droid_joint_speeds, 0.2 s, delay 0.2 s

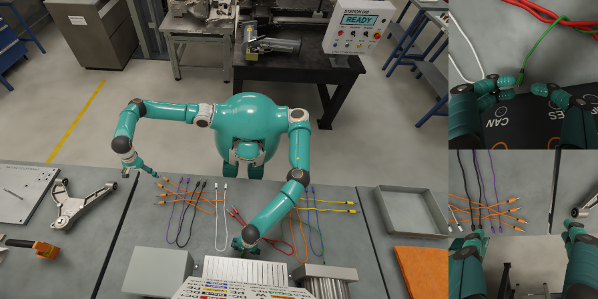R joints 7 102 21 100 -76 104 -74, 343 -502 1083, -1 -1 -100, 0 -100 1, 126, tips 0 -75 146, 12 74 147, -12 74 147. L joints 101 19 -93 47 -76 74 121, 587 7 877, 2 -2 -100, 27 96 -1, 22, tips 0 20 129, 12 -19 130, -12 -19 130. Torso joints 472. Base. Camera 824 -68 1972, -60 -5 -80, -8 100 0

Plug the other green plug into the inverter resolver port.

[0.00, 0.00, -0.01, -0.01, 0.00, -0.01, -0.01, 0.00, 0.000, 0.000, 0.000, 0.000, 0.000, 0.000, 0.000, 0.000, 0.000, -0.02, -0.15, 0.00, -0.27, 0.00, 0.02, -0.16, 0.83, 0.000, 0.000, 0.000, 0.000, 0.000, 0.000, 0.000, 0.000, 0.000, 0.000, 0.000, 0.000, 0.00]
